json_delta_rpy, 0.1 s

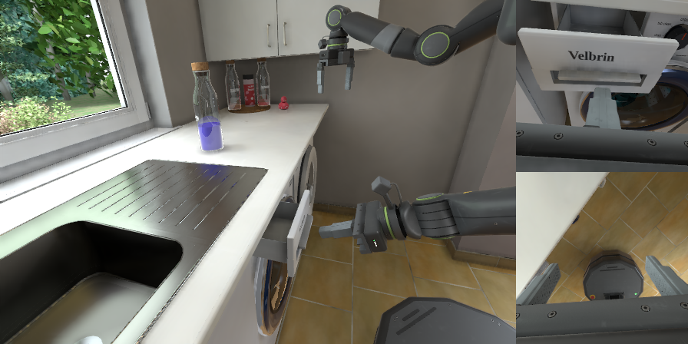R 598 47 987, 0 0 -100, 0 -100 0, 110. L 239 363 731, 70 58 -42, 65 -76 2, 0. Camera -103 665 1089, 84 -36 -41, -42 -90 -7

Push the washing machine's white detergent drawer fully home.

{"left": {"position": {"x": 0.2, "y": 0.2, "z": -0.2}, "rotation": {"roll": 0.3, "pitch": -0.1, "yaw": 0.5}}}
